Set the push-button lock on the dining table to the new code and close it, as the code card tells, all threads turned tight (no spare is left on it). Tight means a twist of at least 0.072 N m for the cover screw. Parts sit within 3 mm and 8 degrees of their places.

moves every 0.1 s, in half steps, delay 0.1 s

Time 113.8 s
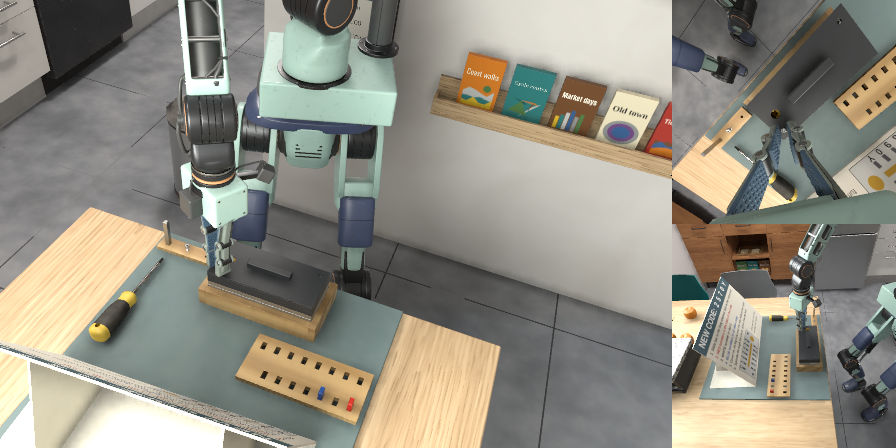C543 R471690427500600499568499427014e461554486

R500500500
hold
R500500500500502500486
R500500500
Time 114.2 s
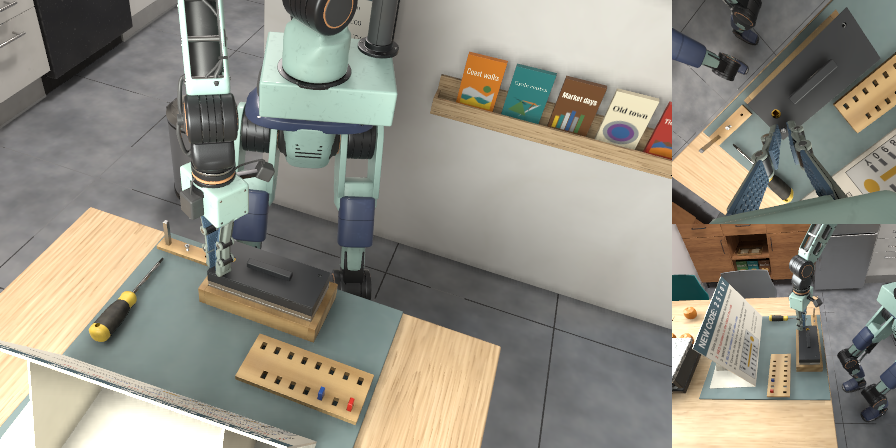C543 R471690427501600499568499427014e461554486

R500500500500500500500
hold
hold
hold
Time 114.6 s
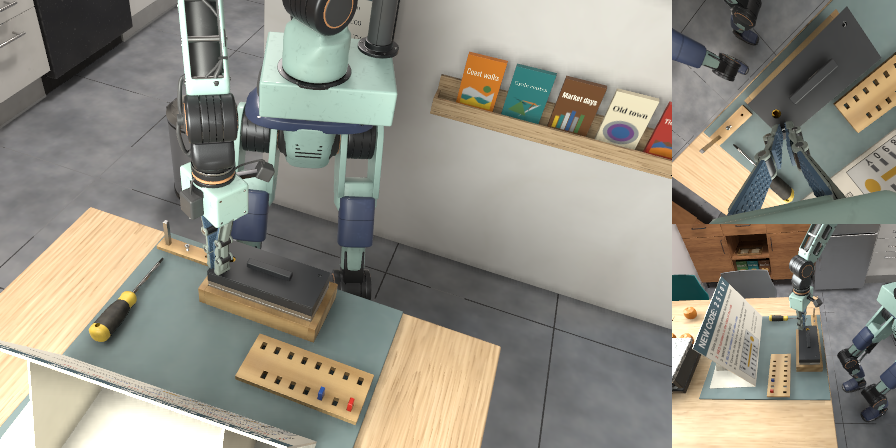C543 R470690427500600500568499427007e461554486

R502500500500508500500
R502500500500550500500
R502500500500594500500
R500500500500614500500
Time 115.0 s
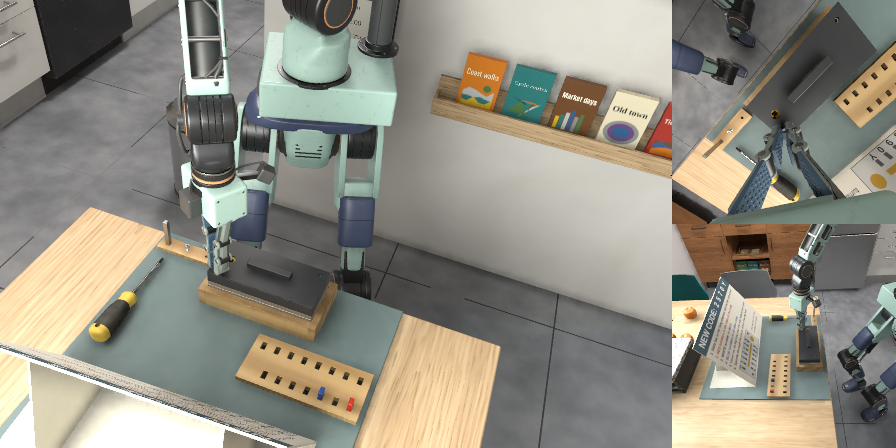C543 R470690427501600500548499412007e464553484

R500500500500620500500
R500500500500620500500
R500500500500618500500
R500500500500620500500
